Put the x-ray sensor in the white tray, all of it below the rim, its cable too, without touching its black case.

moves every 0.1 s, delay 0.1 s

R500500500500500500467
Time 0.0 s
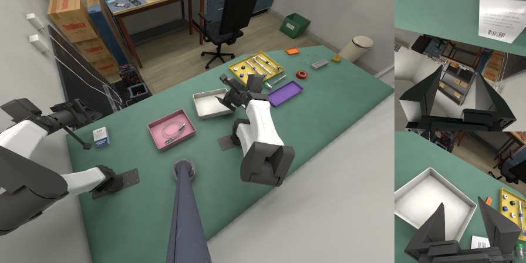C564 R533628370463559572545443569075 L383633332512555582403522499075

R497500498501496498500
R493500495503490494500
R487500490506481489500
R482499486509472485500
R478499483511466483500
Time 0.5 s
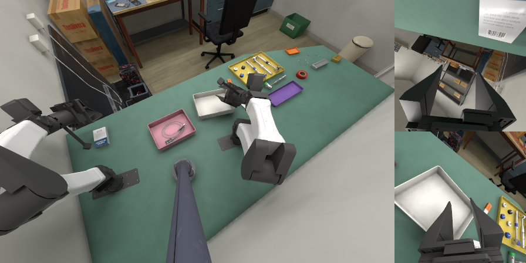C564 R529629367455560567520434572042 L383633332512555582403522499075

R476498481513462482500
R475498479515461482500
R475498478516460484500
R475500478516460485500
R476500478517460486500
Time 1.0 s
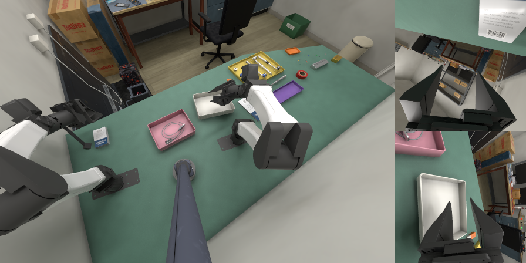C564 R519629358437561548462422550042 L383633332512555582403522499075

R475500477517459487500
R475499476518459488500
R476499476518459489500
R477501476519458490500
R478502477519458491500
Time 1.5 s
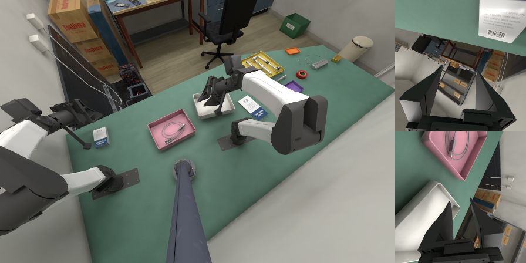C564 R506629348427565521432428486042 L383633332512555582403522499075

R480503477518459492500
R481503477518459493500
R481503478519458495500
R481503479519458496500
R481505480519458497500
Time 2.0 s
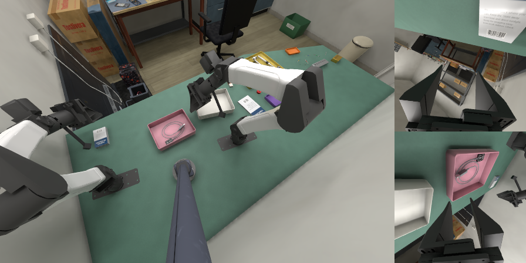C564 R495630338429570492459450424042 L383633332512555582403522499075

R480507479519457498500
R481509479519457499500
R483511480517458500500
R483513480517457501500
R482514481516458502500
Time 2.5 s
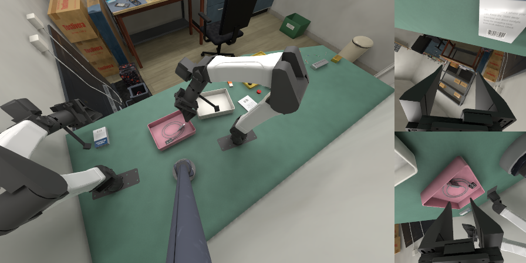C564 R485634328444576469524479405042 L383633332512555582403522499075

R482514482515460503500
R485512485512466503500
R490508490508475503500
R494505494505485502500
hold
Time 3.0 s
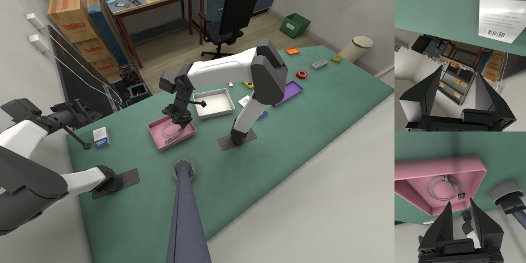C564 R478640321461581457573500432042 L383633332512555582403522499075

hold
hold
R496503495502499502500
R491507491503499504500
R489511487503499506500
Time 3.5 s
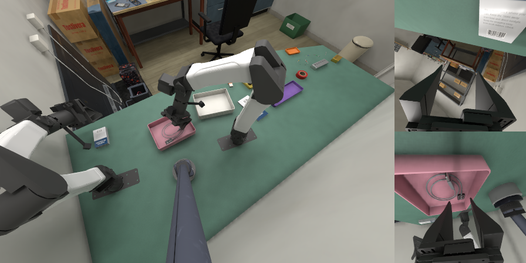C564 R476641319459581458575503434042 L383633332512555582403522499075

R488513486503499506500
R490514488502499505500
R493514493502499504500
R497515497
R500517499500500500500
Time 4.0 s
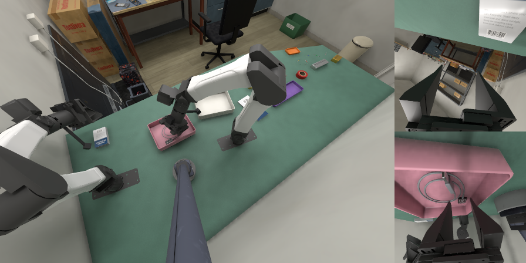C564 R472647314454579461575512435042 L383633332512555582403522499075

R501517500
R501514499
R501509499
hold
hold
R502507500500500499460
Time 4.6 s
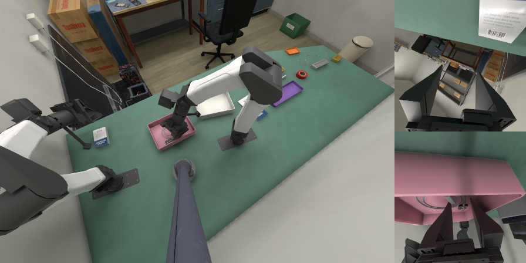C564 R471651314453579460575512435042 L383633332512555582403522499075

R502507500500500499460
R501506501501500499473
hold
R501501504
R500493504
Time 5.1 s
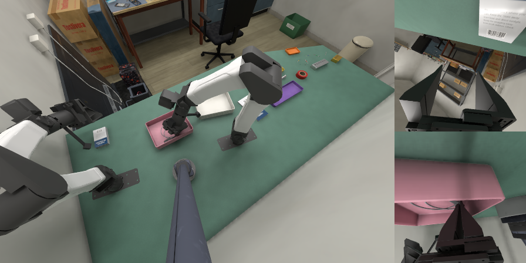C564 R471651314454579459576511435001 L383633332512555582403522499075

R499481503
R497467505501501501500
R497456508499500504500
R499449512495500507500
R501448514493499508500
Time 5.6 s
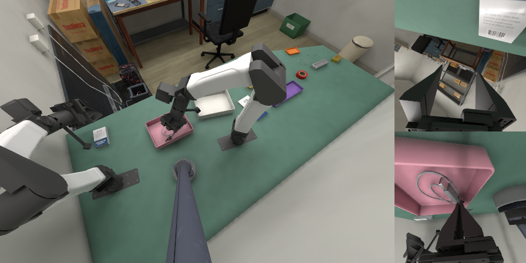C564 R471641315453578459575510435001 L383633332512555582403522499075

R503447514491499508500
R503454511492498508500
R503465508494499506500
R503478504496499504500
hold
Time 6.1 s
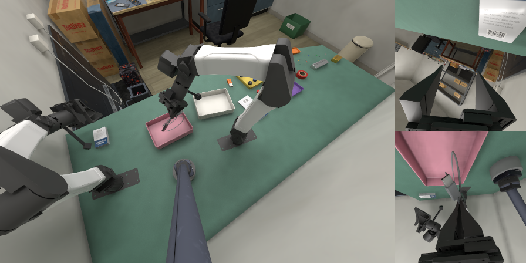C564 R472618322445566448575511435001 L383633332512555582403522499075

R500494500
hold
hold
hold
hold
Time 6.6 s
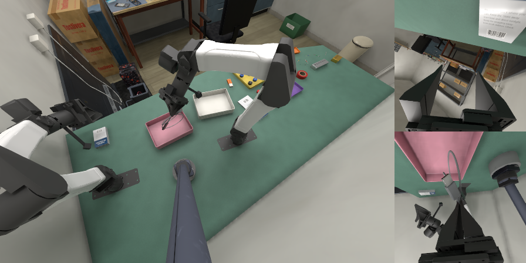C564 R473616322445565448575511435001 L383633332512555582403522499075

hold
hold
hold
hold
hold
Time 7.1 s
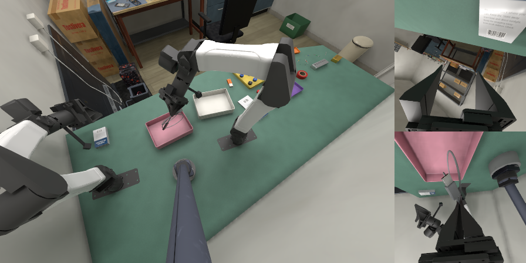C564 R473616322445565448575511435001 L383633332512555582403522499075

hold
hold
hold
hold
hold
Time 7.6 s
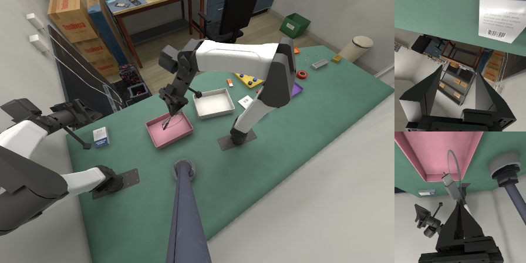C564 R473616322445565448575511435001 L383633332512555582403522499075

hold
hold
hold
hold
hold
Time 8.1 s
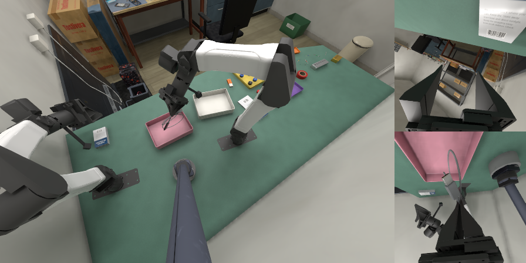C564 R473616322445565448575511435001 L383633332512555582403522499075

hold
hold
hold
hold
hold
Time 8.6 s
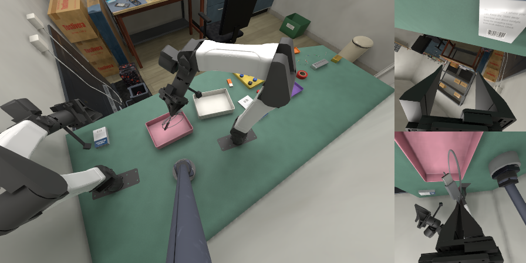C564 R473616322445565448575511435001 L383633332512555582403522499075

hold
hold
hold
hold
hold
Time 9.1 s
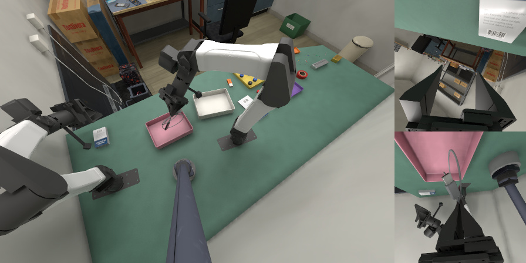C564 R473616322445565448575511435001 L383633332512555582403522499075

hold
R507497506501502499500
R515497514503505496500
R526496524505509493500
R534494531506511491500
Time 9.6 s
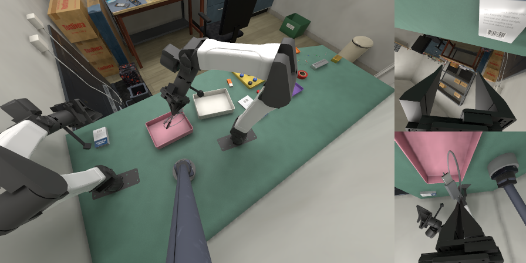C564 R475616324445567450573510433001 L383633332512555582403522499075

R540495536508513490500
R541496538508514489500
R542496538508515488500
R543494539508515488500
R545493540509515488500
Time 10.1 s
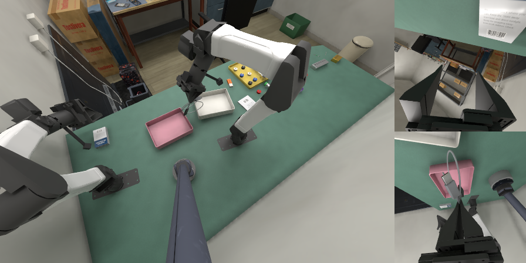C564 R494615341451582470559506419001 L383633332512555582403522499075

R544493539509514489500
R544495538508514489500
R543500537507515491500
R535514531503513498500
R525528522499510506500
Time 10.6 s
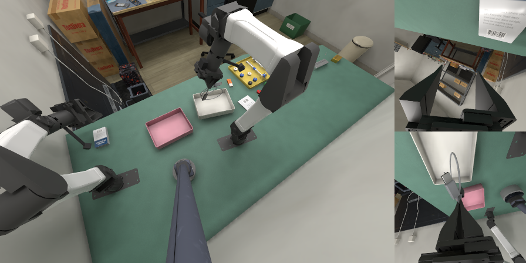C564 R518614362463593494536509407001 L383633332512555582403522499075

R515539513496507513500
R508542505496505517500
R503540499496503517500
R503537495496503515500
R503532490497502511500
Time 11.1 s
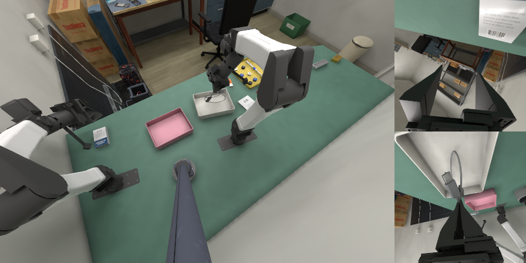C564 R524633367443582493526509404001 L383633332512555582403522499075

R503529485498501507500
R502526483
R502523484
R502521488
R501519491
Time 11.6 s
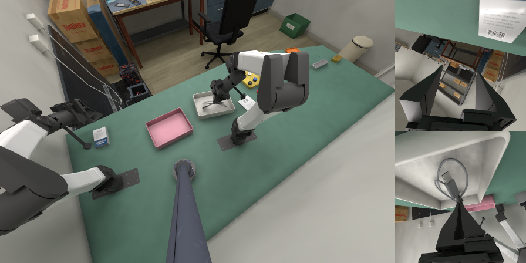C564 R526646359437577491524509403001 L383633332512555582403522499075

R501518494
R501516495
R500511497
hold
hold
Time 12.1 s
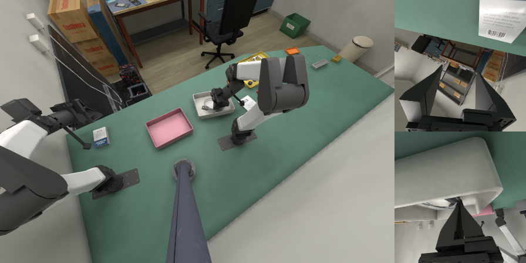C564 R526653357437577492524509403001 L383633332512555582403522499075

hold
R500501499500500500527
hold
hold
R500500500
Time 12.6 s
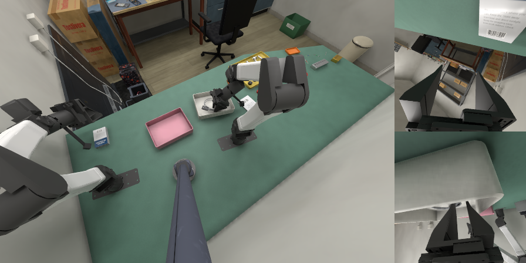C564 R526653357437577492524509403028 L383633332512555582403522499075

R500499500
R500493500
R500485500
R500473501
R499464501
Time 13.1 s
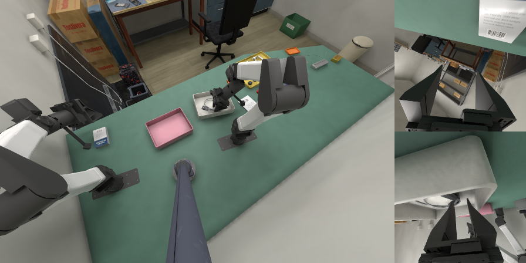C564 R526650356437577491524509403028 L383633332512555582403522499075

R499458500
R500457498500501499500
R500456497500501498500
R500457497501501497500
R500466498501500497500
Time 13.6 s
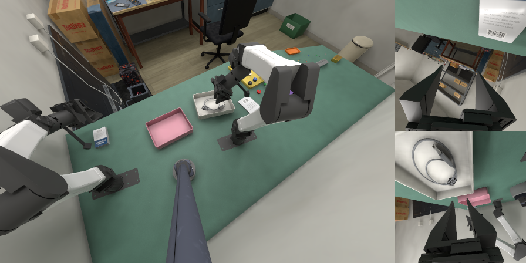C564 R526629356438578492523509403028 L383633332512555582403522499075

R500477498
R500487499500500498500
R500494499
hold
hold
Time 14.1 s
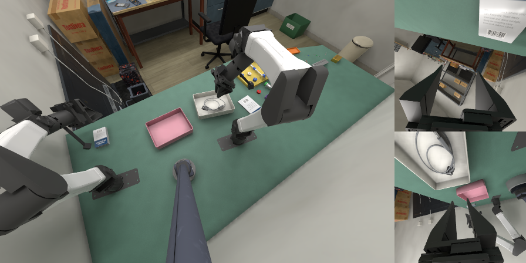C564 R526621356440580493523509403028 L383633332512555582403522499075

hold
hold
hold
hold
hold
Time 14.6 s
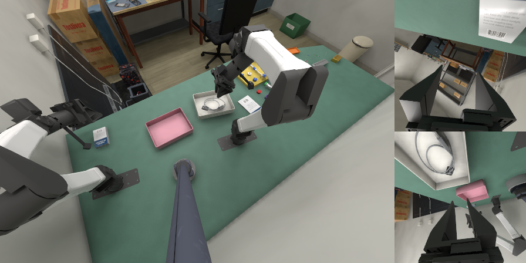C564 R526621356440580493523509403028 L383633332512555582403522499075

hold
hold
hold
hold
hold
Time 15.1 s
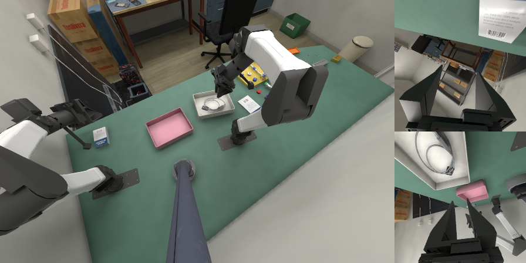C564 R526621356440580493523509403028 L383633332512555582403522499075

done
